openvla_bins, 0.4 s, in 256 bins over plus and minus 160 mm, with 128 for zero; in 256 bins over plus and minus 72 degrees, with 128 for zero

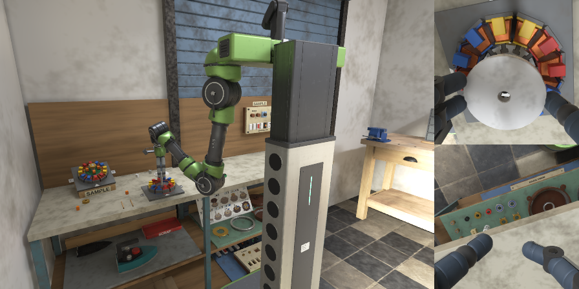R 538 75 1477, 0 97 23, -96 7 -26, 66, tips 0 -21 146, 12 104 128, -12 21 147. L -288 144 1202, 2 99 16, -25 -15 96, 67, tips 0 41 145, 12 -43 146, -12 -43 146. Base. Camera 519, -1 -97 -23

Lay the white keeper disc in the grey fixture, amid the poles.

128 128 128 128 128 128 133 128 128 128 128 128 128 128 128 128 128 140 131 128 128 128 105 128 128 128 128 128 128 128 128 128 128 128 128
